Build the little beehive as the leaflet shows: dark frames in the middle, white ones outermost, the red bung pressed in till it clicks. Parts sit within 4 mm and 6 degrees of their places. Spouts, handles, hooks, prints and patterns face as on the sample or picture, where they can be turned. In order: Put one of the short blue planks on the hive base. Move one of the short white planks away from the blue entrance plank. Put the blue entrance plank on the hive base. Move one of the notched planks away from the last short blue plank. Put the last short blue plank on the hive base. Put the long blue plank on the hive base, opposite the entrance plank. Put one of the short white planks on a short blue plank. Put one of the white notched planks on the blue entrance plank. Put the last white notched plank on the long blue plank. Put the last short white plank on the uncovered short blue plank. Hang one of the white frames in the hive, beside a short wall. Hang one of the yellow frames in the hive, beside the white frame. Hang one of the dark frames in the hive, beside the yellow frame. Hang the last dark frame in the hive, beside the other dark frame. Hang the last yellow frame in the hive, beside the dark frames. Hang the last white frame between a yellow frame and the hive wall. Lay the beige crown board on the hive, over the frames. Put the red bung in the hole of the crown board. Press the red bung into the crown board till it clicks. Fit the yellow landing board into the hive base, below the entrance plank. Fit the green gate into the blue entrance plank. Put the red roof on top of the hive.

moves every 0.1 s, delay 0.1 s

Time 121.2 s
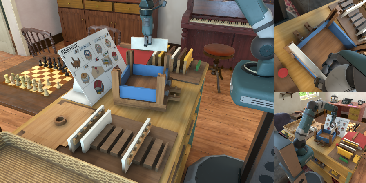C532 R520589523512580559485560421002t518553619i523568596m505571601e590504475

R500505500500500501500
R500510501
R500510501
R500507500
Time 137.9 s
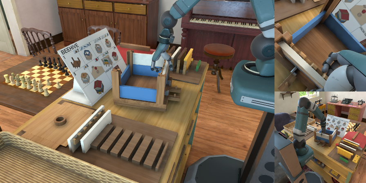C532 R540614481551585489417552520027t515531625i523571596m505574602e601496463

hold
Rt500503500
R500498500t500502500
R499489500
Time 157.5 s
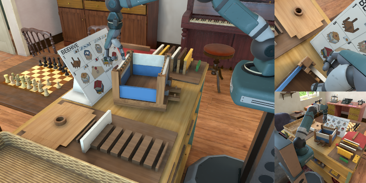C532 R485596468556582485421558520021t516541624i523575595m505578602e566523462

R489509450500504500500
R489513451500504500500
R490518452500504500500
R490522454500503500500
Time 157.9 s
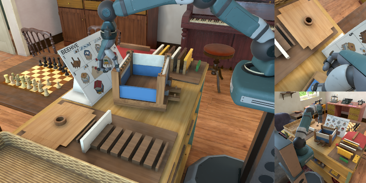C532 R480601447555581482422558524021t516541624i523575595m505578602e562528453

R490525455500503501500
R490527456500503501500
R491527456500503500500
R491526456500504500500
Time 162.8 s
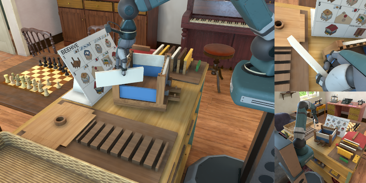C532 R494591434514581442472559576003t520560615i523577594m505580601e584504449

R518481524499519500500
R518488524499519500500
R518495524499519500500
R517499524499518500500
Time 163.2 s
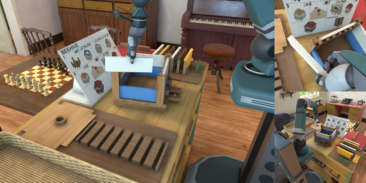C532 R500585443499580440491560580003t520560615i523577594m505580601e592499452

R515502522499516500500
R511507515499512500500
R506509508500507500500
R502507504
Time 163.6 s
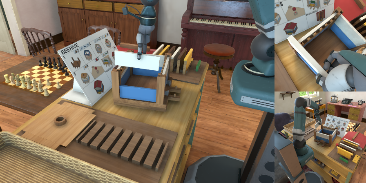C532 R506586452484579441510561579003t520560615i523577594m505580600e598496454

hold
hold
hold
R500503498500498498500
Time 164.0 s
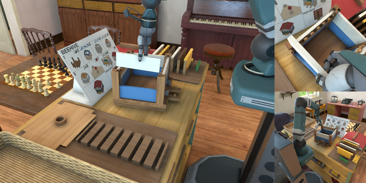C532 R507588453483579441512561579003t520560615i523577594m505580600e598496454

R500507496500497496500
R500508497
R500507499
R500505500
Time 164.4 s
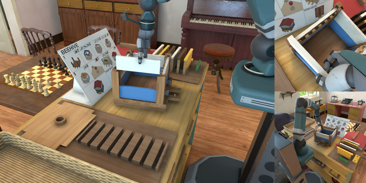C532 R507591451487580441512560579003t520560615i523577594m505580601e595498454

R500505500
R500505500
R500505500
hold
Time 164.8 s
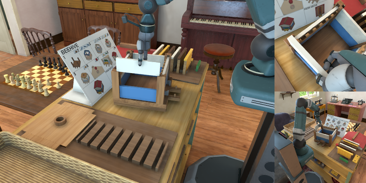C532 R507593451487580441512560579003t520560615i523577594m505580601e595498454

R500501501
hold
hold
R500501501500500498500
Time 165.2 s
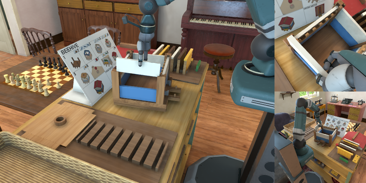C532 R507593452487580441512560579003t520560615i523577594m505580601e595498454

R501502502500500496500
R501502499
R500501497
R500501499
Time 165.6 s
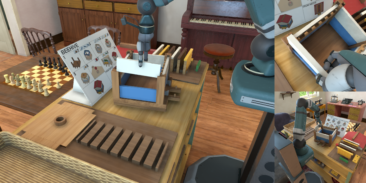C532 R507594451490580441514560579003t520560615i523577594m505580601e593499454

R500501503
R500501501
R499501497
R499501498
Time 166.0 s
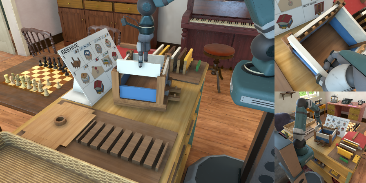C532 R507595451490580441514560579003t520560615i523577594m505580601e593499454

R500501501
R500501502
hold
hold
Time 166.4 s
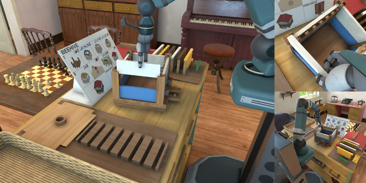C532 R507595451490580441514560579003t520560615i523577594m505580601e593499454

hold
R500507501
R500516501
R500522501
R501522501
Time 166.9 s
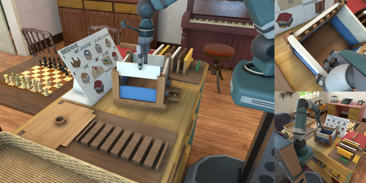C532 R507599452490580441514560579003t520560615i523577594m505580601e590500455

R501523501
R500522500
R500517500
R500510500
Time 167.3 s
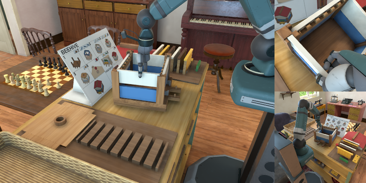C532 R507608452490580441514560579003t520560615i523577594m505580601e587502455

hold
hold
R500500500
hold
Rt498492505i500499500m500499500
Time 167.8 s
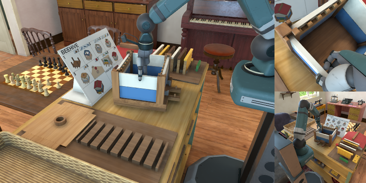C532 R507611452490580441514560579003t520560615i523577594m505580601e586503455

Rt497485508
Rt496481508
Rt498492503i500501500m500501500
Rt501503498
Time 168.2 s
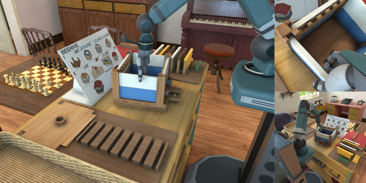C532 R507611452490580441514560579019t517544623i523576594m505580601e586503455

Rt502508497
Rt501507497
Rt500505498
Ri500499500
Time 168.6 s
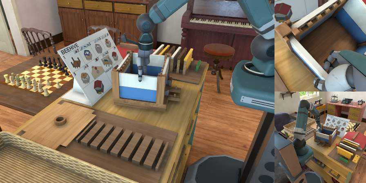C532 R507611452490580441514560579011t518553619i523577594m505580601e586503455

hold
hold
R500488501
R501475503
R502463505500502500500
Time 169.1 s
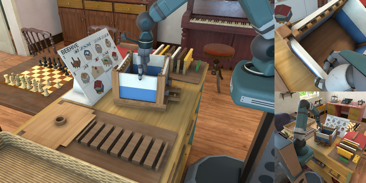C532 R507608452490580441514560579009t518554619i523576594m505580601e587503455

R503458508500504500500
R507468519500510500500
R512483531500515500500
R514496537500518500500
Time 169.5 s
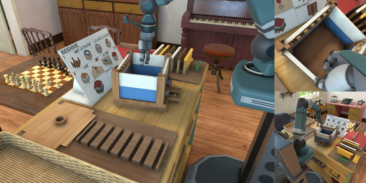C532 R510593460481580443524560576009t518554619i523576594m505580601e596497457

R514501538500519500500
R513503538500519500500
R514504538500519500500
R514504539500519500500
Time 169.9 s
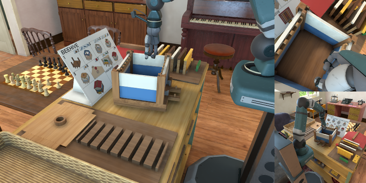C532 R515594477466580450544560566009t518554619i523576594m505580601e600496461

R514504539500519500500
R514503540500519500500
R514503540500519500500
R515504540500519500500
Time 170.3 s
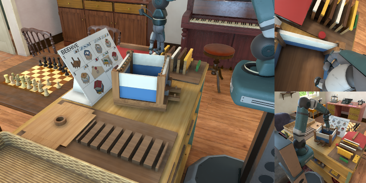C532 R520595492455580460559560553009t518554619i523576594m505580601e602495464

R515504540500519499500
R515504541500519499500
R515504542500519500500
R516504541500519500500
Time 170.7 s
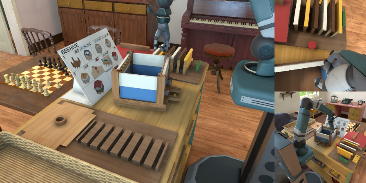C532 R528597512445580476573560532009t518554619i523576594m505580601e603496471

R516504541500519500500
R516505542500519500500
R516505542500520500500
R517506542500520500500
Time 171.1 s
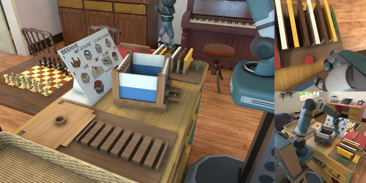C532 R535599531441580492580560510009t518554619i523576594m505580601e603498478

R517506542500519500500
R517506543501519501500
R518506543501519501500
R519506542500519500500
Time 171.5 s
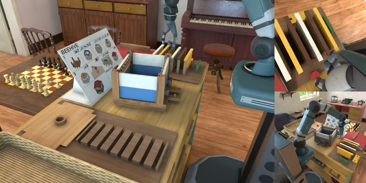C532 R543601550441580510579560487009t518554619i523576594m505580601e603502486

R518506542500519500500
R517506539500518500500
R516505534500516500500
R512503526500512500500
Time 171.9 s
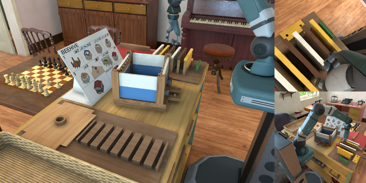C532 R550604567445580524573560467009t518554619i523576594m505580601e603507495

R508502517501507500500
R504501508501504500500
hold
R500500500500500500500
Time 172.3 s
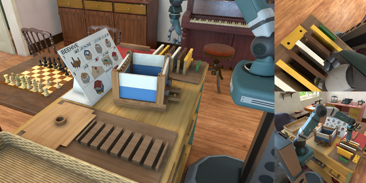C532 R553604572447580528570560462009t518554619i523576594m505580601e603508498

hold
Ri500501500
Rt511504499i500507508m500502503
Rt531514491i501528517m500518514
Rt539526479i502550512m500545516
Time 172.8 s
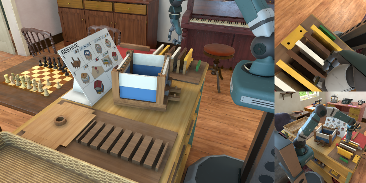C532 R553604572447580528570560462013t532558617i523587605m505586607e603508498

Rt530535467i503550498m500559503
Rt507538463i502536486m500549488
Rt496526473i501517488m500527484
Rt495511488i500505495m500508493
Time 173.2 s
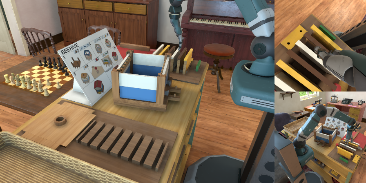C532 R553604572447580528570560462031t562598579i526639601m505647608e603508498

Rt498500501i501496504m500494505
Rt497491511i502488511m500446523
Rt490485517i502477518m500400498
Rt481480516i501474517m501405456
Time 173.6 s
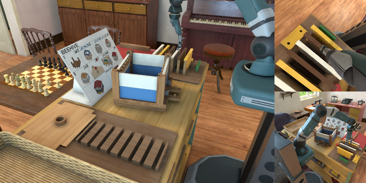C532 R553604572447580528570560462001t553595585i528629610m502591626e603508498

Rt480486509m503449440
Rt486491504i500492504
Rt494496500i500497502
Rt498497501m500500495
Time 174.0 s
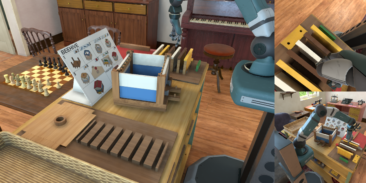C532 R553604572447580528570560462000t533581594i528611621m505540566e603508498

Rt506497500i494504499
Rt500498502i496520488
Rt492500502i498518490
Ri501515489
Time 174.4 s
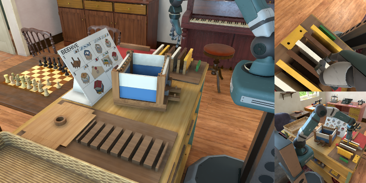C532 R553604572447580528570560462000t535578595i524624615m505540564e603508498

Rt492501500i501511490
Rt495500499
hold
hold
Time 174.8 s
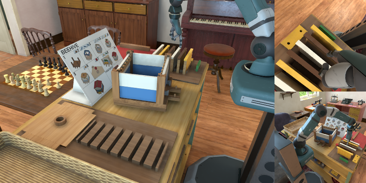C532 R553604572447580528570560462000t524579595i526638603m505540564e603508498

hold
hold
R499508500
R498516500
R498522500
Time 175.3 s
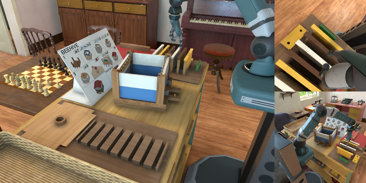C532 R552608572447580528570560462000t523579595i526638603m505540564e602510499

R499524500
R500527500
R500527500
R500524500
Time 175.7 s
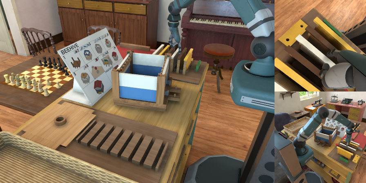C532 R552619572447580528570560462000t523579595i526638603m505540564e600513502

R500518499
R501513499
R502509499
R502505499
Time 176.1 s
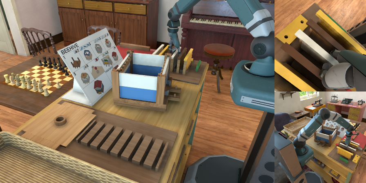C532 R552625572447580528570560462000t523579595i526638603m505540564e599516504

hold
R500501500t498501500
hold
Ri499494506
Ri498495506
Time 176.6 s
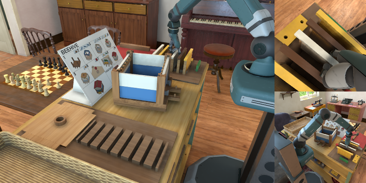C532 R553625572447580528570560462000t522579595i525637604m505540564e599516504

Ri498495505
Ri499493506
Ri499491507
Ri499491507
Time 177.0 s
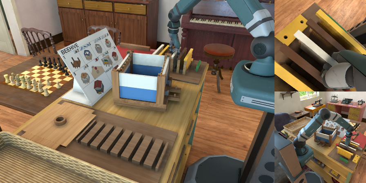C532 R553625572447580528570560462000t522579596i524628612m505540564e599516504

Ri499488507
Ri499486508
hold
Ri499489506
Ri499490505
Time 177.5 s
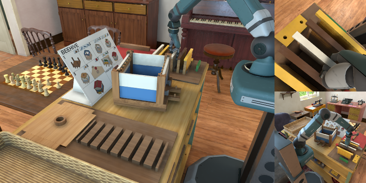C532 R553625572447580528571560462000t521577598i523624615m505540564e599516504

Ri499491505
hold
Ri499494504
Ri499491505
Ri499490506
Ri499489506
hold
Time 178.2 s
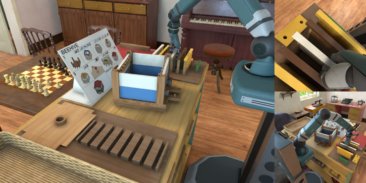C532 R553625572447580528571559462000t521577598i523624615m505540564e599516504

hold
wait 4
R502497499
R506491497
R506478497
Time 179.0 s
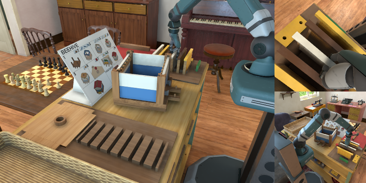C532 R554625571447580528571559462000t521577598i523622616m505540564e599515504

R505467498
R503458498
R502452499t500504496i500496502
R501449500
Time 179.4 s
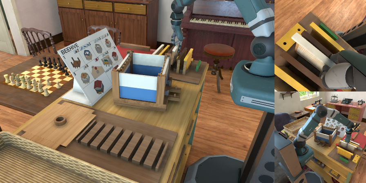C532 R556607570447580528570560462000t521577598i523618619m505540564e604507497

R501450499500499500500
R499458496500494500500
R497468493500488500500
R496481490500484500500
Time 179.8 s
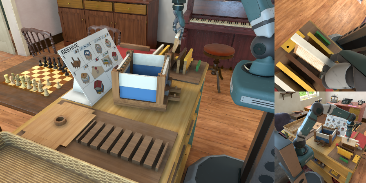C532 R555589568445580524573560469000t521577598i523618618m505540564e608502491

R496491489500481500500
R497497488500480500500
R497498488500481500500
R497497488500481500500
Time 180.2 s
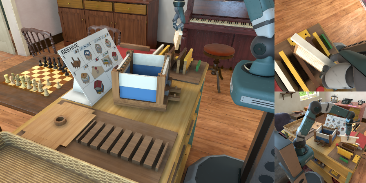C532 R554587563440580508579560490000t521577598i523618618m505540564e609500488

R497498488500481500500
R498498489500481500500
R499498489500481500500
R499498488499480500500
